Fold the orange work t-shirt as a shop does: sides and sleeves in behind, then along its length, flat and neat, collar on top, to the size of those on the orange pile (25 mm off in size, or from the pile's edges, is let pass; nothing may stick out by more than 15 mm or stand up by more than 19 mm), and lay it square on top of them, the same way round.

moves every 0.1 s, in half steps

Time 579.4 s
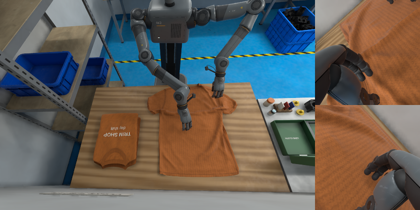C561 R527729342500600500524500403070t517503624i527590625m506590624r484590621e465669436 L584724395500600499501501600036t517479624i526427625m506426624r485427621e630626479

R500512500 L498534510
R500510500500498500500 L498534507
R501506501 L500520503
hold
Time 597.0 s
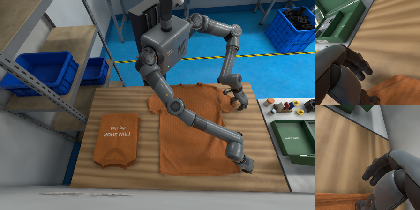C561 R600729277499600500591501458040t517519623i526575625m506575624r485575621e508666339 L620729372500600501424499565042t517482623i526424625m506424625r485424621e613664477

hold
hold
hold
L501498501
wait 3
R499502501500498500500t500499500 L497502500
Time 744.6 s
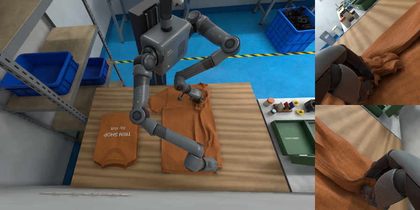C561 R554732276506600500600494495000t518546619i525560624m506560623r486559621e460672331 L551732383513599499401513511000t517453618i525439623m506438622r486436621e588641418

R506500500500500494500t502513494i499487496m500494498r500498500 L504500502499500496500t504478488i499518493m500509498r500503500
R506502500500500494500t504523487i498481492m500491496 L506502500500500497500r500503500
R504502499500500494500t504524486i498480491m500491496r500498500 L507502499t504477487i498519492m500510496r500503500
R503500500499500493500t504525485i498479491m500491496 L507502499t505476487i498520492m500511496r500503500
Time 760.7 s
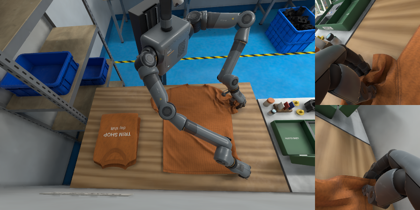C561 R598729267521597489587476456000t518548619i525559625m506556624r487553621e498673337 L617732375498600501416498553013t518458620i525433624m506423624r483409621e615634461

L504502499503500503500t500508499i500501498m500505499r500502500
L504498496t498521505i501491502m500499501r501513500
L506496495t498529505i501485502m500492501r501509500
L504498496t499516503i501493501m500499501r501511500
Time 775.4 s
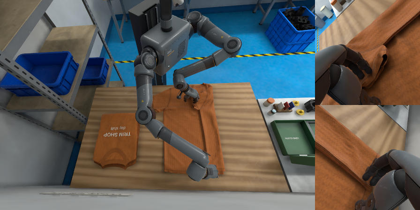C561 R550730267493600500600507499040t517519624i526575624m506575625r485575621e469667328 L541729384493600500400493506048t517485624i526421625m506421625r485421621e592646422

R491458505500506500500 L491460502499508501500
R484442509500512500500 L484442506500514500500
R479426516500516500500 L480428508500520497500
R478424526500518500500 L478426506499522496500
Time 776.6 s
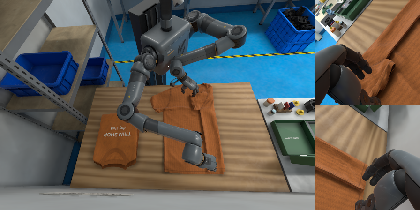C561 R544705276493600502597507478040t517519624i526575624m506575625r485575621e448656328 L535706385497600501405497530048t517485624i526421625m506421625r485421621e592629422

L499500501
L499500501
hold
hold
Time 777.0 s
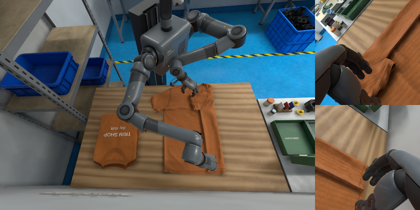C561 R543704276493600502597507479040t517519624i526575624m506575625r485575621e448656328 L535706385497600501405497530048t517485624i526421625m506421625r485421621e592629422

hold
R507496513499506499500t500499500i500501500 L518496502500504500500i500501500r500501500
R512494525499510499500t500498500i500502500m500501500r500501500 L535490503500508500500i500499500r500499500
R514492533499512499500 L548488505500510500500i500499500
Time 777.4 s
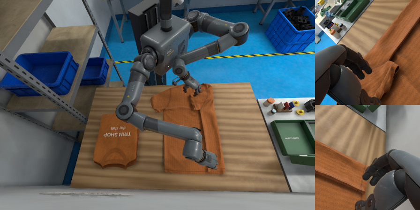C561 R545704279494600502597506475041t517518624i526575624m506576625r485575621e447656328 L538705386497600501406497533048t517485624i526421625m506421625r485421621e595628425

R515490537499514499500t500497500i500502500m500502500r500503500 L555486504499512499500t500501500m500499500
R517492542499516499500t500498500m500502500r500502500 L561486504499512499500r500499500
R519492542499516499500t500498500i500502500m500502500r500503500 L559486503499514499500t500502500i500498500m500498500r500498500e548508567
R515494535501512499500t500498500i500502500m500502500e497494500 L541486500499514499500e552594566
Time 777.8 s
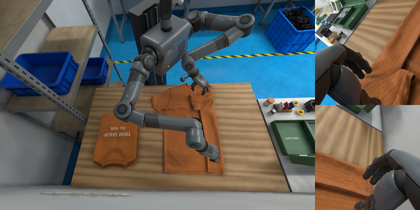C561 R548702288495600501593505464046t516516624i526577624m506578625r485578621e445655329 L551702386498600501409498542050t517486624i527420625m506420625r484419621e605626438

R510496523501508499500 L531490501499508499500i500499500e540660561
R509496519499506499500 L531494501499504499500e520650557
R506498519500508500500 L530496503499504499500e508610553
R506498519500508500500 L527496503499504499500e501584545
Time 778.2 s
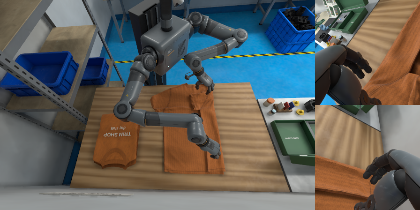C561 R551701293496600502590505457048t516514624i526579624m506579625r485579621e444655329 L559700387499600501412499548052t516487624i527419625m506419625r484418621e611655451

R510494526499510499500t500499500i500501500m500501500r500501500 L537492502499508501500t500501500i500499500m500499500r500499500e495586559
R518496543499514499500 L559490503499514501500e488598584
R520496555499518499500t500498500i500502500m500502500r500502500 L579490506499516499500t500502500i500498500m500498500r500499500e486584597
R521496559499520499500 L585492509497516497500i500499500r500499500e490548593
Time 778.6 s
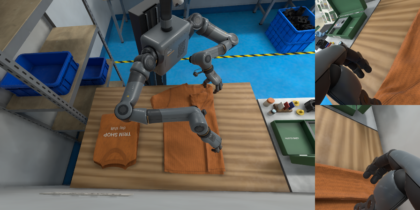C561 R555700303497600501585503447051t516513624i527580624m506581625r484581621e445656329 L573698389499600501418499557054t516489624i527418625m506418625r484418621e609673467

R520498557499520499500t500497500i500503500m500502500r500502500 L583494511499516499500t500502500i500499500r500499500e500510589
R520500557499520499500m500502500r500502500 L582494509499518499500i500499500m500499500r500499500
R519500556499520499500i500502500m500502500r500502500 L580494508499518499500m500499500r500499500
R519500556499518499500 L576494509500516500500i500499500m500499500r500499500
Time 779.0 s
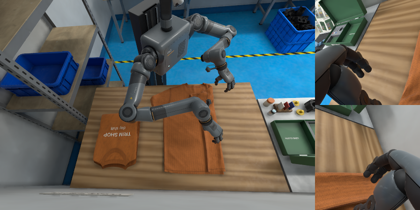C561 R559700315499600501576501435056t516511624i527583624m506583625r484583621e449661329 L591697391500600500426499567057t516490624i527417625m506416625r484417621e609671486

R519498553499516499500t501498500i500501500m500502500r500502500 L573496512500516500500t500501500i500499500m500499500r500499500
R516498550500516500500i500501500 L569496510500516500500r500499500
R514500547500516500500i500502500 L566496510499514499500i500499500m500499500r500499500
R514500544499514499500t500499500i500501500 L562498508497512500500
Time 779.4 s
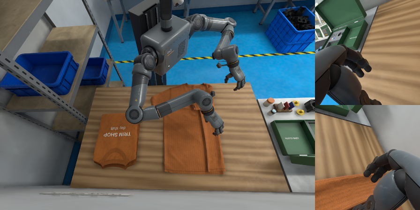C561 R562700326500600500567500426059t517509624i527584624m506584625r484584621e456666329 L606696393500600500434500575058t516491624i527416625m506416625r484415621e609665498

R512500540499512499500i500501500m500501500r500501500 L553500508500510500500
R508500536500510500500 L546500506500510500500
R506502524500508500500 L532500506
R504500510 L514500503500502500500
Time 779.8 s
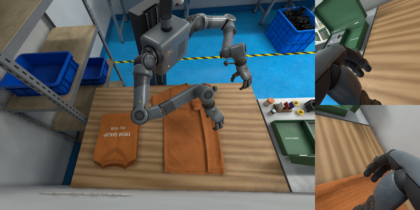C561 R565700333501600500562499421060t517509624i527585624m506585625r484585621e461669329 L615696395500600500439499579058t516491624i527416625m506415625r484415621e609661504

L503498500
hold
hold
hold
hold
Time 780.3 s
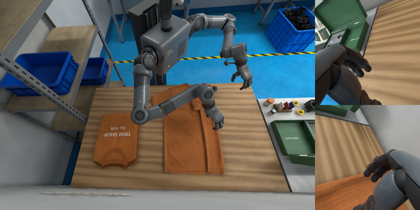C561 R564700333500600500562500421060t517509624i527585624m506585625r484585621e462669329 L615695394500600500439499579058t516491624i527416625m506415625r484415621e609661504

B500500497
B500500491
B500500484
B500500477
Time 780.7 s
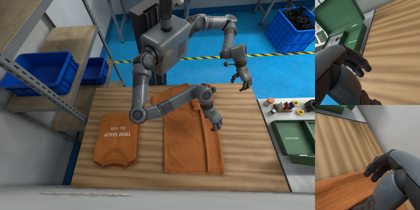C561 R561700330500600500559500419060t517509624i527585624m506585625r484585621e459669330 L613695391500600500441499581058t516491624i527416625m506415625r484415621e610661501

R497500500 L499500499 B500500470
B500500465
R499500499 B500500460
L499500499 B500500455
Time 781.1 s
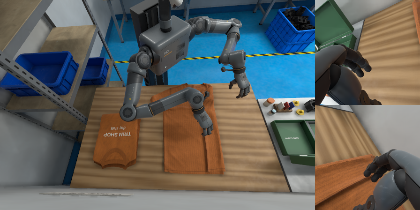C561 R547700323500600500550500413060t517509624i527585624m506585625r484585621e446669334 L605696377500600501451499587058t516491624i527416625m506415625r484415621e614661488

B500500449
R497500500 B500500444
B500500440
B500500435
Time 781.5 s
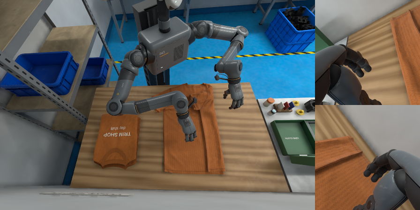C561 R526701316500600500536500407060t517509624i527585624m506585625r484585621e427669343 L593696361500600501464499593058t516491624i527416625m506415625r484415621e619661467

R500498500 B500500431
L499498499500502500500 B500500427
B500500424
L499500501 B500500421
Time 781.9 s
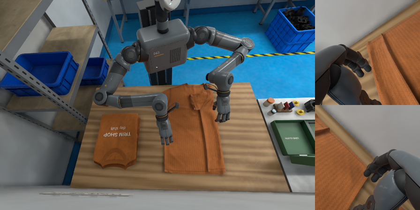C561 R492700311500600500512500401060t517509624i527585624m506585625r484585621e405669359 L567695338500600501490499599058t516491624i527416625m506415625r484415621e619661439

R499500501 B500500419
B500500417
B500500415
B500500415
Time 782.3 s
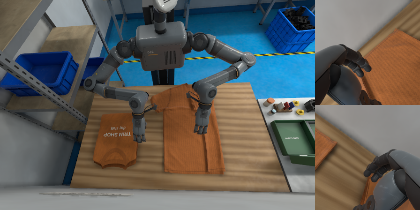C561 R461700315500600500490500400060t517509624i527585624m506585625r484585621e385669384 L540696324500600501512499599058t516491624i527416625m506415625r484415621e612661407

B500500416
B500500415
B500500416
B500500417
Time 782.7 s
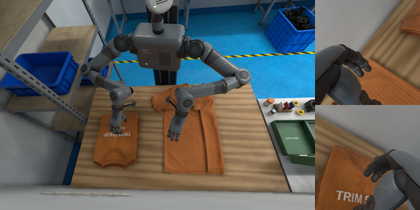C561 R423700329500600500462500407060t517509624i527585624m506585625r484585621e371669413 L502696315500600501540499592058t516491624i527416625m506415625r484415621e597661378

B500500418
B500500421
B500500423
B500500426
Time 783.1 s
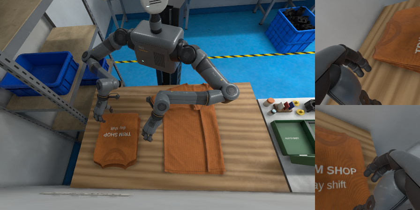C561 R396700348500600500441500419060t517509624i527585624m506585625r484585621e365669443 L469696316500600501560499580058t516491624i527416625m506415625r484415621e576661354

B500500430
B500500434
B500500438
B500500443
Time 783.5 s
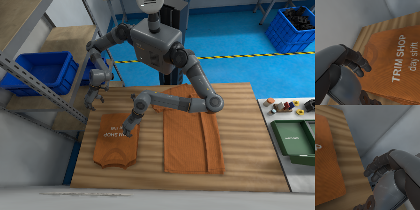C561 R379700366500600500428500431060t517509624i527585624m506585625r484585621e366669469 L446696322501600501573499568058t516491624i527416625m506415625r484415621e554661339

B500500448
R501500499 B500500453
L501500499 B500500459
B500500465
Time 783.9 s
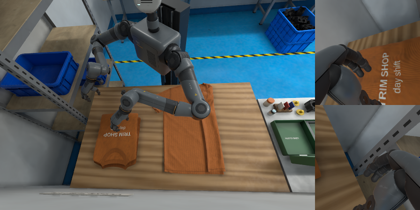C561 R368701383500600500419500442060t517509624i527585624m506585625r484585621e370669486 L427696330501600500583499556058t516491624i527416625m506415625r484415621e537661331

B500500471
B500500477
R501498499 B500500483
L504500499500498500500 B500500489
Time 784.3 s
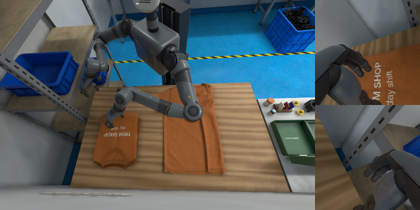C561 R363700393500600500414500449060t517509624i527585624m506585625r484585621e373669495 L418696335501600500587499550058t516491624i527416625m506415625r484415621e528661328

R501500499
B497500499
L500498500 B490500501
B483500501
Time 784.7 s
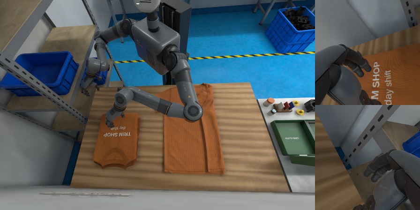C561 R365701395500600500414500449060t517509624i527585624m506585625r484585621e375669497 L420696337501600501586499550059t516491624i527416625m506415625r484415621e528661328

B475500501
B468500500
B461500500
B456500500
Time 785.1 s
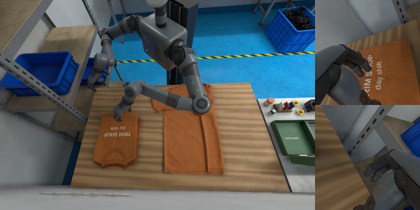C561 R377701405500600500414500449060t517509624i527585624m506585625r484585621e385669506 L432696347501600500586499550059t516491624i527416625m506415625r484415621e539661337

L501500501 B450500500
B445500500
B441500500
B436500500
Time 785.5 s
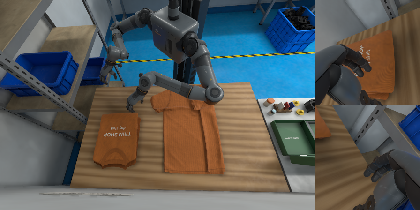C561 R396701421500600500414500449060t517509624i527585624m506585625r484585621e403669521 L451696363501600500586499550059t516491624i527416625m506415625r484415621e557661352

B434500500
B432500500
B430500500
B429500500
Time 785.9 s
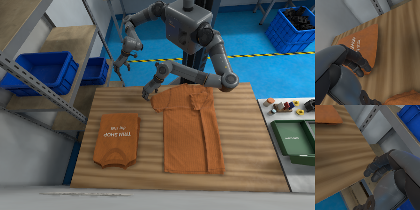C561 R419701440500600500414500449060t517509624i527585624m506585625r484585621e427669540 L474696382501600500586499550059t516491624i527416625m506415625r484415621e580661372

B430500500
B431500500
B432500500
B435500500
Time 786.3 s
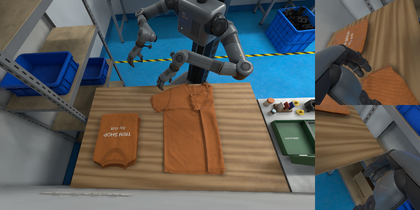C561 R443700460500600500414499449060t517509624i527585624m506585625r484585621e450669560 L498696402501600500586499550059t516491624i527416625m506415625r484415621e604661391

B437500500
B441500500
B446500500
B452500500
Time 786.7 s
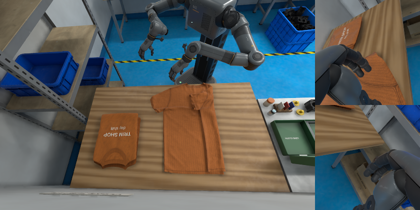C561 R460700475499600500414499449060t517509624i527585624m506585625r484585621e470669577 L515695417500600500586500550059t516491624i527416625m506415625r484415621e624661408

B457500500
B463500500
B470500500
B478500500
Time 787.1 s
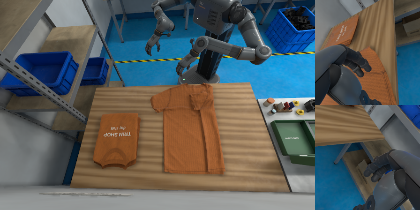C561 R474700486499600499414499449060t517509624i527585624m506585625r484585621e483669587 L529695428500600500586500550059t516491624i527416625m506415625r484415621e637661419

B485500500
B492500500
R497502497 B497500503
B500500510
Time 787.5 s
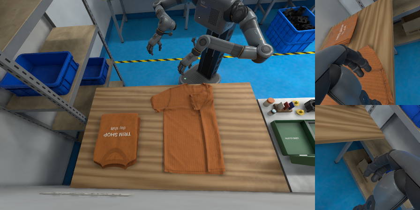C561 R476700488500600500414499449060t517509624i527585624m506585625r484585621e486670590 L531695430501600500586499550059t516491624i527416625m506415625r484415621e640661422

B500500521
L501500499 B500500532
R504498499 B500500543
B500500551
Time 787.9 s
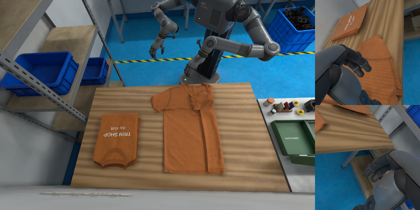C561 R483700474500600500420500440060t517509624i527585624m506585625r484585621e483670579 L544696422501600500580499559059t516491624i527416625m506415625r484415621e651661425

R501500499 L501500499 B500500558
B500500565
R501500499 L503500500 B500500571
B500500575
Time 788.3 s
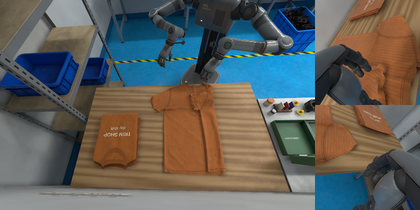C561 R500701451500600500434500425060t517509624i527585624m506585625r484585621e479670555 L570696413501600501567499574059t516491624i527416625m506415625r484415621e674661437

B500500579
R500500500500498500500 B500500579
R500500500 B500500579
B500500578
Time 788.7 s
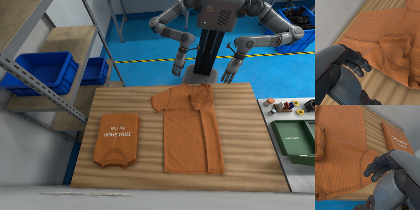C561 R522701432500600500452500412060t517509624i527585624m506585625r484585621e480670526 L599696409500600501550499587059t516491624i527416625m506415625r484415621e697661457

B500500575
B500500570
B500500564
B500500556
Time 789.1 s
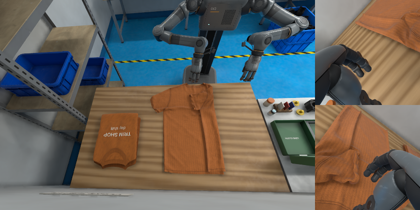C561 R549701417500600500472500404060t517509624i527585624m506585625r484585621e487670499 L629696411500600501530499595059t516491624i527416625m506415625r484415621e715661479

B500500548
B500500539
R497500500 L497498500 B500500529
R496500501500502500500 B500500518
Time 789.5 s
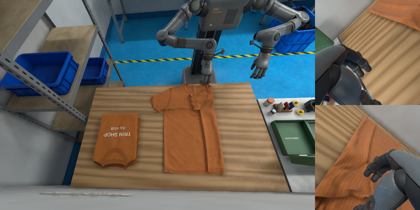C561 R566700411500600500485500401060t517509624i527585624m506585625r484585621e494670485 L646695416500600501517499599059t516491624i527416625m506415625r484415621e722661494

L497500500 B500500508
L497500500
hold
hold
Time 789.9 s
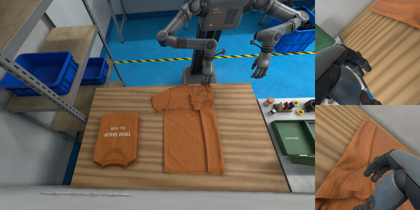C561 R567701411500600500485500401060t517509624i527585624m506585625r484585621e495670484 L647696416500600501516499599059t516491624i527416625m506415625r484415621e722661495

L500500500
hold
hold
B502500500
B508500500
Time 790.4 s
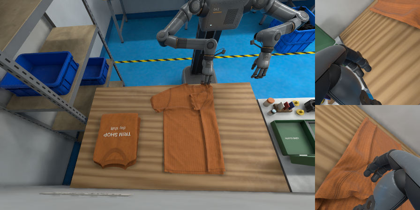C561 R567700410500600500485500401060t517509624i527585624m506585625r484585621e495670483 L647695416500600501516499599059t516491624i527416625m506415625r484415621e722661495

B519500500
B530500500
B540500500
B549500500
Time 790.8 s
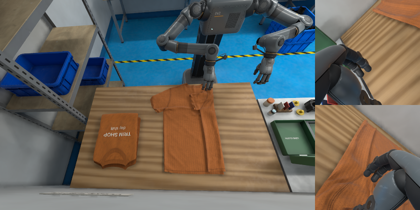C561 R567700396500600499484499401060t517509624i527585624m506585625r484585621e495670471 L647695401500600501516499599059t516491624i527416625m506415625r484415621e722661482

B556500500
B561500499
B564500499
B566500499
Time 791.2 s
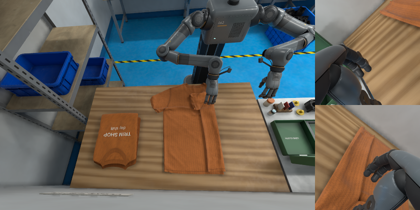C561 R567700368500600500484500401060t517509624i527585624m506585625r484585621e495670445 L647695374500600501517499599059t516491624i527416625m506415625r484415621e722661456

B564500499
B561500499
B556500500
B550500500
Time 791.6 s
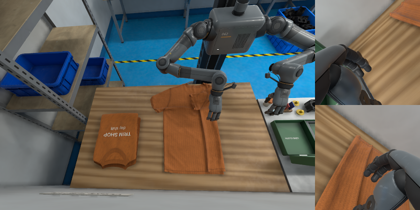C561 R567701342500600500484500401060t517509624i527585624m506585625r484585621e495670418 L646696347500600501517499599059t516491624i527416625m506415625r484415621e722661429

B542500500
B532500500
B521500500
B510500500
